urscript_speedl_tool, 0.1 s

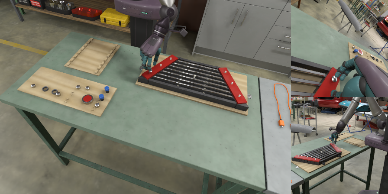R 53 582 671, 0 100 0, -63 0 -78, 30, tips 15 24 125, 24 69 125, 6 69 125, -10 40 66, -21 39 60. Base. Camera 1525, 3 77 63, 100 -4 0

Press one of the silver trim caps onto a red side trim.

speedl(in_tool([0.002, -0.004, 0.057, 0.00, 0.00, 0.00]), a=5)
rq_move(176)
set_thumb([0.000, 0.000, 0.000])
set_index([0.000, 0.000, 0.000])
set_middle([0.000, 0.000, 0.000])
set_ring([0.000, 0.000, 0.000])
set_little([0.000, 0.000, 0.000])
set_base([0.000, 0.000, 0.00])
